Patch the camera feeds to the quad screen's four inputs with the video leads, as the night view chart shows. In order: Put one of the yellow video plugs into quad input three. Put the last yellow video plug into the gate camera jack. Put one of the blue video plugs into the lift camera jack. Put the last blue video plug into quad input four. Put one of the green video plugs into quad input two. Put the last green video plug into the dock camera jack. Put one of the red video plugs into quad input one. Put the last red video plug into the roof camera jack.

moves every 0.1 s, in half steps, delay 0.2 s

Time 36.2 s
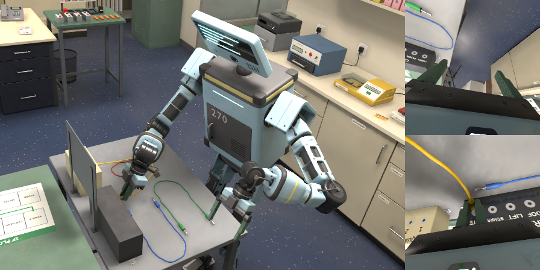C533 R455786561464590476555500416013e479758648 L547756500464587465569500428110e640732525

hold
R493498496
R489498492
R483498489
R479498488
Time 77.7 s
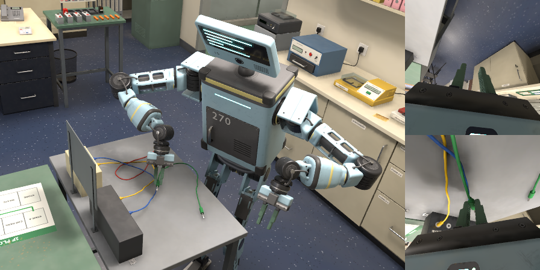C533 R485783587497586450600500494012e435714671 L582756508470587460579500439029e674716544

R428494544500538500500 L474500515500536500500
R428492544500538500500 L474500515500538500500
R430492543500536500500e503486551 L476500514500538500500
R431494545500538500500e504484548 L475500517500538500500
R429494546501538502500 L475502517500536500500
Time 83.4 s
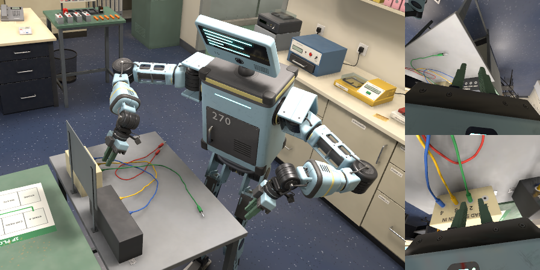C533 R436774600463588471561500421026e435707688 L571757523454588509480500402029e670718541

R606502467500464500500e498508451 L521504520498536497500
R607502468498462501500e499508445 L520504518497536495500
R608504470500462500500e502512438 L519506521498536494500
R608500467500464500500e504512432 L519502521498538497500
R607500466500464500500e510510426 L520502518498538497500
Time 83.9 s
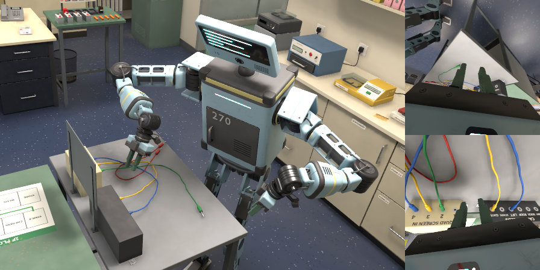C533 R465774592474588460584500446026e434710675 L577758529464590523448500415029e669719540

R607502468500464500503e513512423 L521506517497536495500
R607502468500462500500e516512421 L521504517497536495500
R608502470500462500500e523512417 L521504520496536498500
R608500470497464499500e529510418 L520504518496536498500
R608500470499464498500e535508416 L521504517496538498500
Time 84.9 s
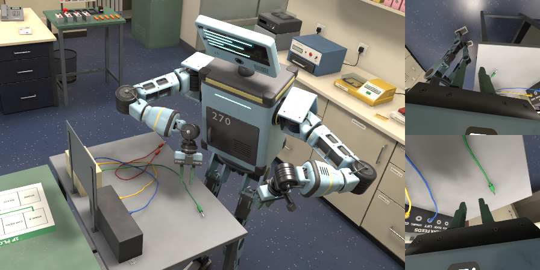C533 R524775577506587452599500514029e450716631 L588760538489594533405500469029e668719540

R518534480500476500500
R507520488500486500500
hold
hold
hold
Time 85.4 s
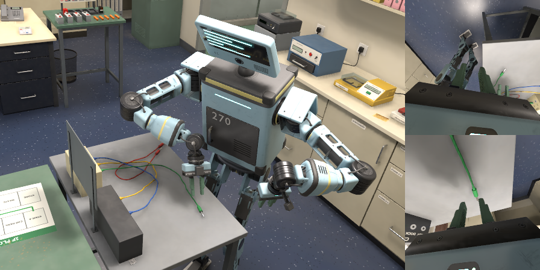C533 R532782571517587454594500535029e452718628 L589760539493594533403500478029e668719540

hold
R505518497
R512538492500498500500
R514546488500496500500
R514544485500496500500
R510538486 L500500500
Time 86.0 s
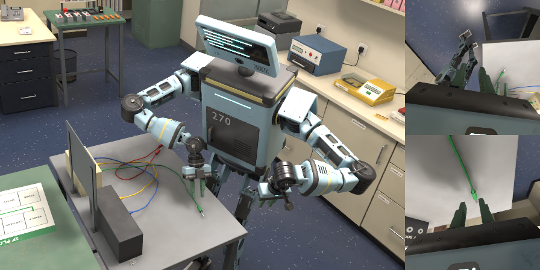C533 R533787570518587454593500536029e455722627 L590760539493594533403500477029e668719540

R505530487e513512491
R505522489
R503516491
R501510494
hold
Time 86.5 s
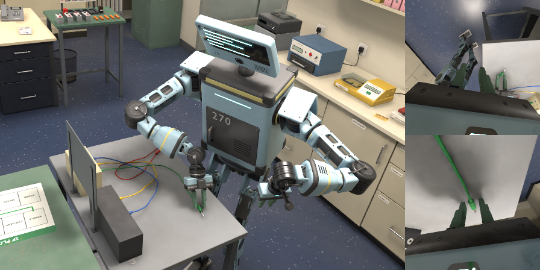C533 R536795567518587454593500537029e458726625 L590760539493594533403500477029e668719540

hold
hold
hold
R501504497498500501471
hold
hold
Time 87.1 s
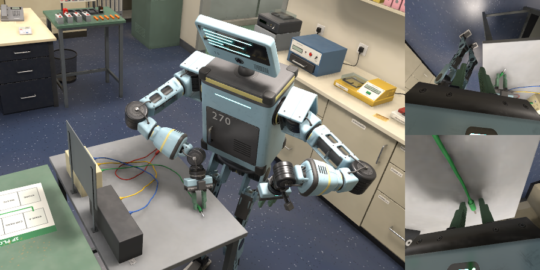C533 R536795567519587454593500538027e458726625 L589760539493594533403500477029e668719540

R495504496
hold
hold
R496496498
R496482498
R493466493500504500500
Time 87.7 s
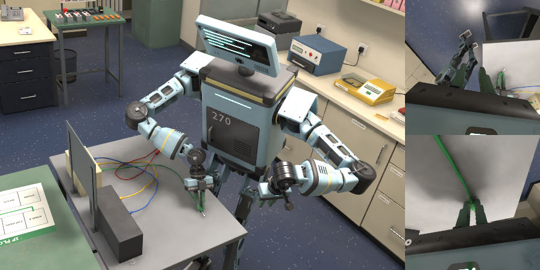C533 R536795566518587454593500537013e458726625 L590760539493594533403500477029e668719540

R487462487500512500500
R478470479500520500500
R467480469500530500500
R460486462500534500500e503494493
R459488460498536501500e504494492
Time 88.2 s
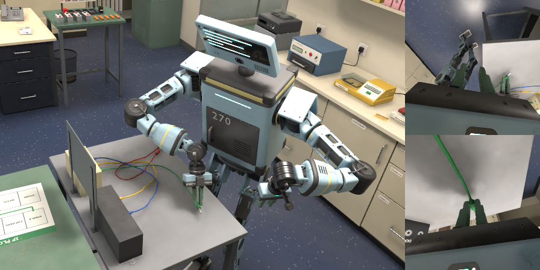C533 R531788562511587452597500523013e457723624 L590760539493594533403500477029e668719540

R457490462498536501500e507498493
R459490460497536499500e509500492
R457490462497536499500
R458490463498536501500
R458490463498536501500
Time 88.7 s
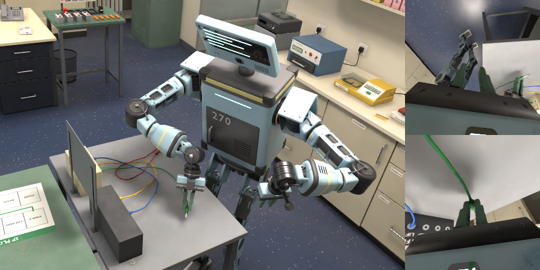C533 R519785551495587451599500489013e459722622 L590760539493594533403500477029e668719540

R458490463498536501500
R458488463500536500500e515494483
R459488465500536500500e516492482
R458488463498536501500e519494482
R459490465498534501500e521496481
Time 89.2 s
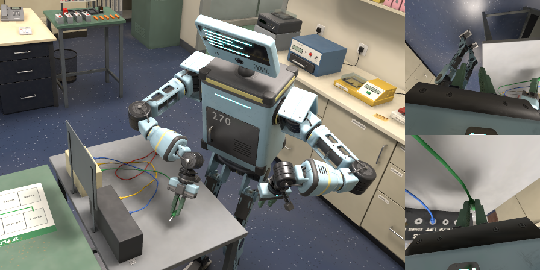C533 R508782540478587456590500456013e463722617 L589760539493594533403500477029e668719540

R459490465498534501500
R459494468498536501500
R458498470498536501500
R461506475498536501500
R465510480498532501500
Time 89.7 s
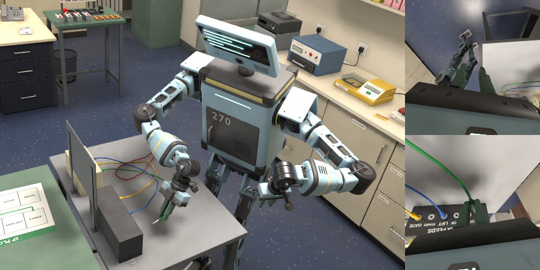C533 R496781531464587466570500428013e470722612 L590760539493594533403500477029e668719540

R471510486498526501500
R480508492498518501500
hold
hold
R500500500
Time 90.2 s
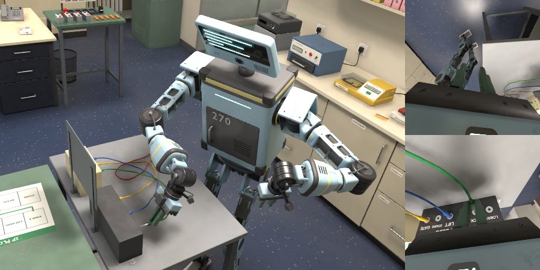C533 R490783527457587474553500415013e476724609 L589760539493594533403500477029e668719540

hold
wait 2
R494508499501498497500
R487518499
R481518496501498497500
R477510491502496499500
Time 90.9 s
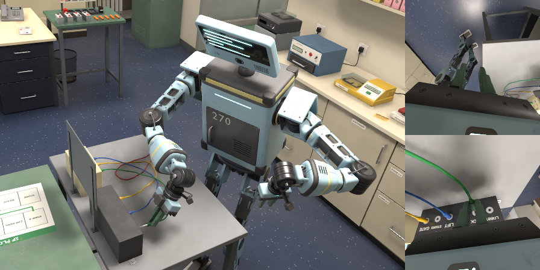C533 R488785527459587474554500416013e475725610 L590760539493594533403500477029e668719540

R478504489502498499500e501492497
R479500487
R484498487
R486500490
R491500494
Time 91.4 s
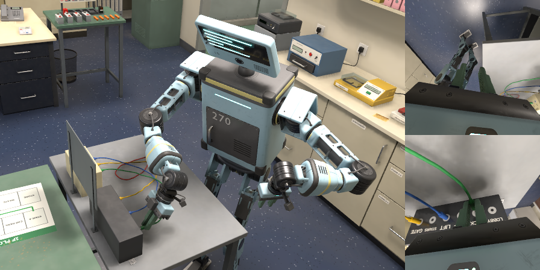C533 R483787524460588474555500417013e475724609 L590760539493594533403500477029e668719540

hold
hold
R492500496
R487500492
R480500489
R475500485
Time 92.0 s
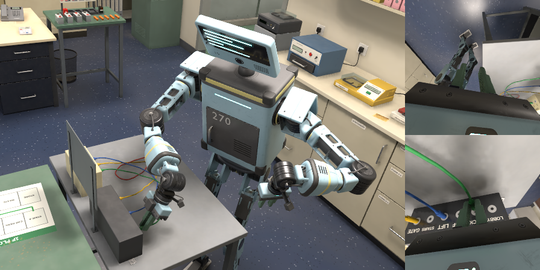C533 R481787523460588474555500416013e476724609 L590760539493594533403500477029e668719540

R474498484
R470498481
R466498479
R463500477
R470500481
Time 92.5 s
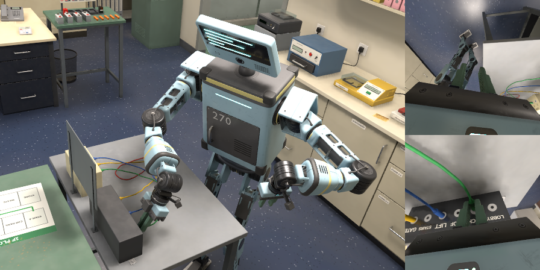C533 R479787522462589475555501416013e478723608 L590760540492594533403500477029e668719540

hold
hold
hold
R488500493
R498500501
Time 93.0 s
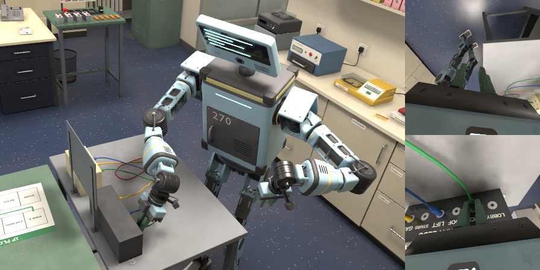C533 R478787521462589476555501417013e479723607 L590760540492594533403500477029e668719540

R501500502
hold
hold
hold
hold
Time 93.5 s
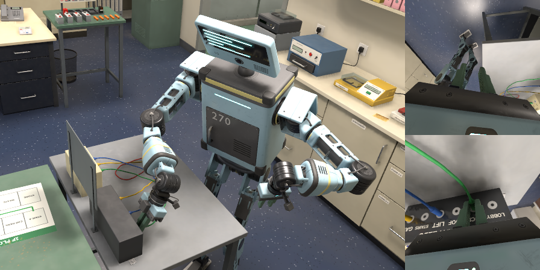C533 R478787521460588474555500417013e477724608 L589760539493594533403500477029e668719540

R501500502500500500513
hold
hold
hold
R502498499
R507482503
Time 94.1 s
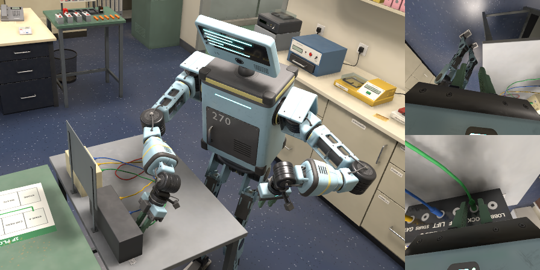C533 R478787521460588474555500417026e477724608 L590760539493594533403500477029e668719540

R513466508
R514454517e477472506
R512450525
R500456543
R487468562
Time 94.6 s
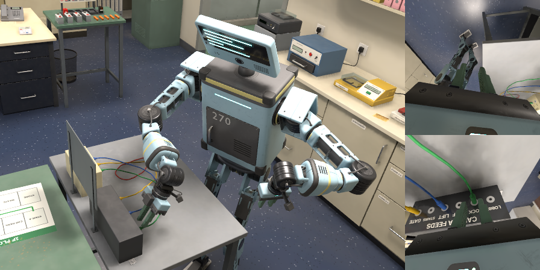C533 R481777524460588473555500417026e472719610 L590760539493594533403500477029e668719540

R473476577500502500500
R465482584
R463486588e434490569
R463486588500500500503e439486571
R463484588
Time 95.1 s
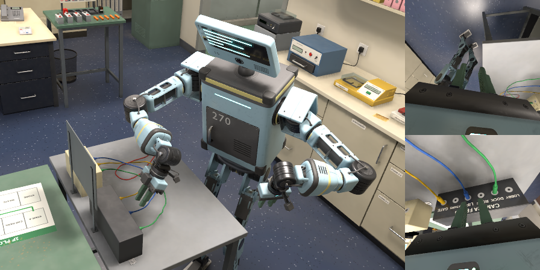C533 R473770545460587473555500417026e454716626 L589760539493594534403500477029e668719540

R463486588
R463484588
R463484588
R465484587e465484584
R465484587e469482586
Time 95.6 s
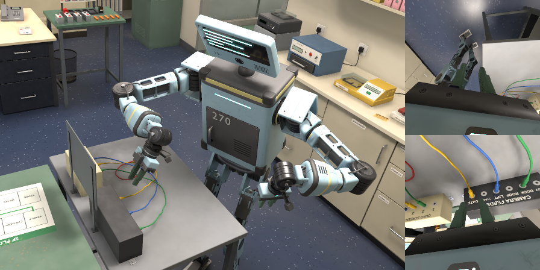C533 R463765569459587472555499417029e440714648 L589760539493594534403500477029e668719540

R465484587e475484592
R463484588e482486597
R463482588e488482600
R465484587
R465482587
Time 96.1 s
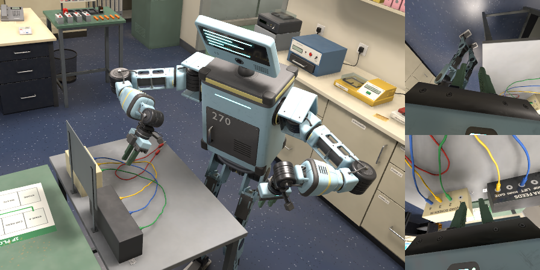C533 R453761593459587472555500417029e434709674 L589760539493594534403500477029e668719540

R467484583
R470488574
R476490557
R487494531
R496498508
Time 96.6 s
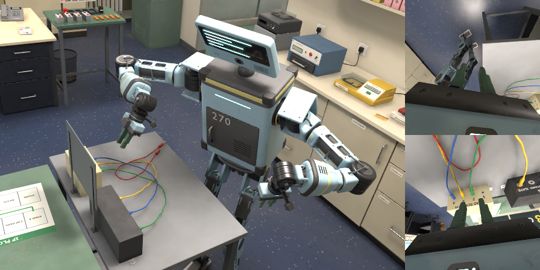C533 R444756614458586472555500417029e437705701 L590760539493594533403500477029e668719540

hold
hold
B500500499
B500500494
B500500485
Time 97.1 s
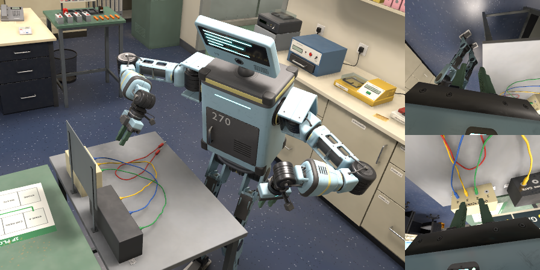C533 R443756615458587472555500417029e438705702 L589760539493594533403500478029e668719539

R500500500 B500500474
B500500464
B500500454
B500500446
B500500439
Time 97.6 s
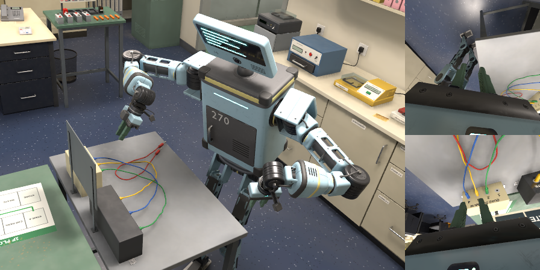C533 R441756629455587477546500411029e445705717 L577760538496594534401500488029e655719530

B500500432
B500500427
B500500424
B500500423
B500500422
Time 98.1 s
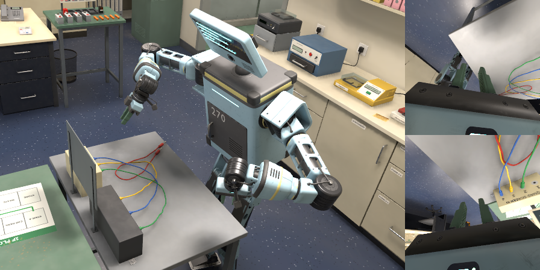C533 R440756665451587490521500402029e467705748 L549760541506594534401501515029e622719512

B500500424
B500500427
B500500431
B500500436
B500500443
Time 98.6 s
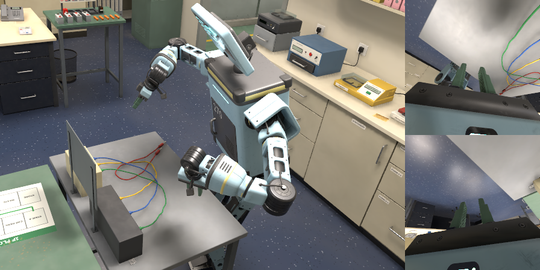C533 R451756702450587504492500400029e500705774 L519760552515594531409501542029e581719504

B500500451
B500500460
B500500470
B500500481
B500500492
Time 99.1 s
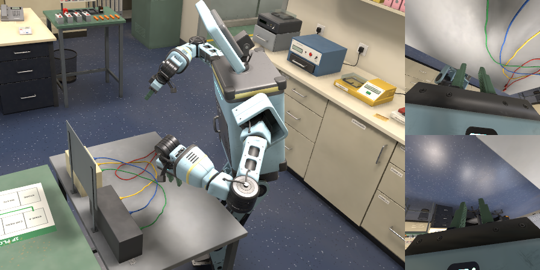C533 R462756722451587513475500403029e523705785 L504760563520594528418501558029e556719505

hold
hold
R485500504 L493504527 B500500500
R471500511 L485510559502498498500
R458502517 L478514582504498498500
